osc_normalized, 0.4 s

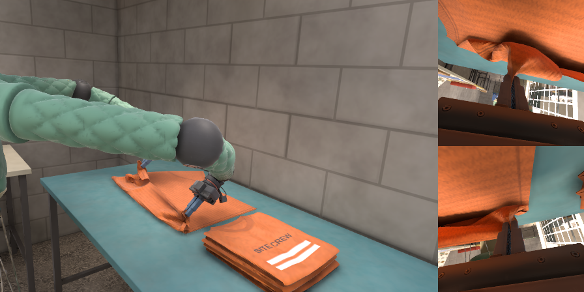R 676 -321 857, -77 0 -64, 0 -100 0, 4. L 752 154 901, -77 0 -64, 0 -100 0, 4. Base. Camera 47 -1157 1343, 66 72 -22, 75 -66 6

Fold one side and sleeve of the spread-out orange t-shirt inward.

[0.070, -0.008, -0.099, -0.001, 0.068, -0.002, 1.00, 0.167, -0.002, -0.242, 0.002, 0.070, -0.008, 1.00, 0.000, 0.000, 0.000]
